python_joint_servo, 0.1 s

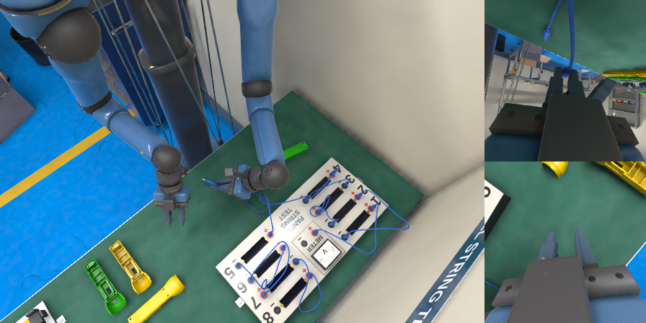R joints -19 -31 129 -26 -77 53, 341 -228 90, 46 -30 -83, -54 -84 0, 30. L joints -23 3 97 48 -109 84, 319 -57 107, -47 -56 -68, 75 -66 2, 12. Torso joints 737. Base. Camera 657 -171 1011, -38 22 -90, 51 86 -1
right.servo_j([-0.327, -0.539, 2.244, -0.458, -1.338, 0.925])
right.gripper.move(0.030)
left.servo_j([-0.406, 0.051, 1.694, 0.835, -1.907, 1.462])
left.gripper.move(0.012)
torso.move(0.737)
base.move(0.000, 0.000, 0.000)

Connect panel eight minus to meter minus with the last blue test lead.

right.servo_j([-0.328, -0.538, 2.244, -0.458, -1.339, 0.926])
left.servo_j([-0.416, 0.094, 1.803, 0.852, -1.906, 1.636])
left.gripper.move(0.000)
